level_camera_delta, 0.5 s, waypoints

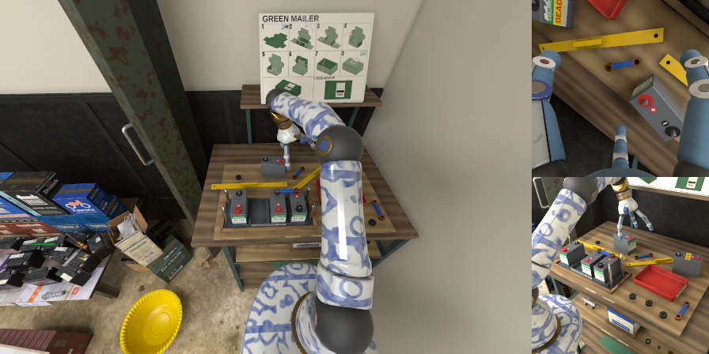R 124 537 625, 35 94 2, -93 35 -10, 142, tips 0 -82 147, 71 41 147, -71 41 147. Base. Camera 1549, 0 74 67, 100 0 0

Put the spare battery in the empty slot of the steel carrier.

R441503539500374501500i500500500m500500500 B500500500
